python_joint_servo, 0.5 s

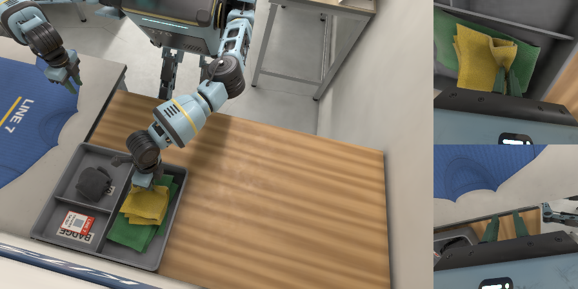R joints 142 57 -100 119 103 -90 -27, 444 -255 935, 0 0 -100, -100 2 0, 30. L joints 131 8 -113 50 -76 71 -51, 701 105 857, 18 -1 -98, -98 1 -18, 7. Torso joints 335. Base. Camera 933 344 1698, -46 -7 -89, -24 97 5
right.servo_j([2.481, 0.986, -1.751, 2.085, 1.794, -1.573, -0.474])
right.gripper.move(0.030)
left.servo_j([2.281, 0.147, -1.966, 0.877, -1.319, 1.240, -0.886])
left.gripper.move(0.007)
torso.move(0.335)
base.move(0.000, 0.000, 0.000)

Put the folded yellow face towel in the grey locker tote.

left.servo_j([2.279, 0.146, -1.964, 0.872, -1.316, 1.242, -0.890])
left.gripper.move(0.038)
